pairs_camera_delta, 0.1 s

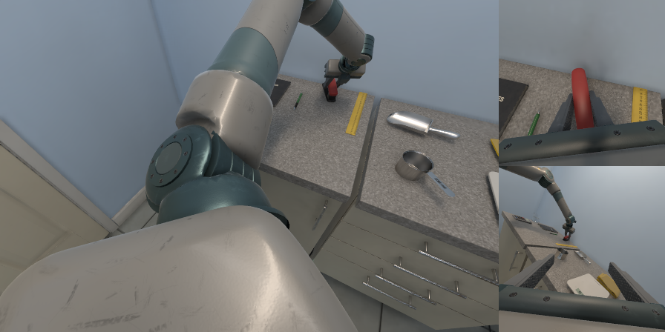R 621 162 260, -16 -70 69, 92 -37 -16, 128. L 348 -345 900, 5 3 100, 100 5 -5, 35. Camera 504, 0 -65 -76

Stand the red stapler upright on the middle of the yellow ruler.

R: position x=+0 y=+0 z=+0 rotation rx=+0.1 ry=+0.0 rz=+0.0 | L: position x=+0 y=-12 z=-15 grip=-11
